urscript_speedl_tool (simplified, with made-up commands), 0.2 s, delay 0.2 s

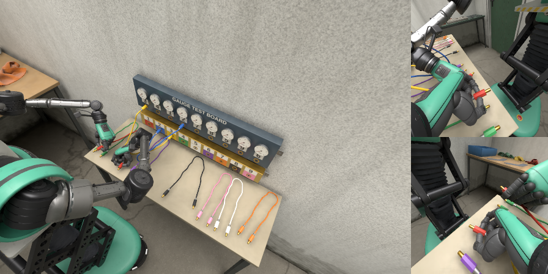R -351 961 556, -7 88 -47, -99 0 14, 0, tips 18 38 104, 18 61 107, 6 44 63, -10 41 57, -21 41 52. L -461 901 619, -30 89 -36, -77 0 63, 3, tips 18 -35 105, 18 -60 106, 6 -46 62, -11 -43 55, -22 -42 50. Base. Camera 967, 7 77 63, 100 -8 0

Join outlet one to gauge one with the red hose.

right: speedl(in_tool([0.074, 0.022, -0.028, -0.15, -0.02, 0.30]), a=5)
right: rq_move(255)
right: set_thumb([0.000, 0.000, 0.000])
right: set_index([0.000, 0.000, 0.000])
right: set_middle([0.000, 0.000, 0.000])
right: set_ring([-0.005, 0.004, 0.002])
right: set_little([0.000, 0.000, 0.000])
left: speedl(in_tool([0.000, 0.000, 0.000, 0.00, 0.00, 0.00]), a=5)
left: rq_move(255)
left: set_thumb([0.000, 0.000, 0.000])
left: set_index([0.000, 0.000, 0.000])
left: set_middle([0.000, 0.000, 0.000])
left: set_ring([0.000, 0.000, 0.000])
left: set_little([0.000, 0.000, 0.000])
set_base([0.000, 0.000, 0.00])
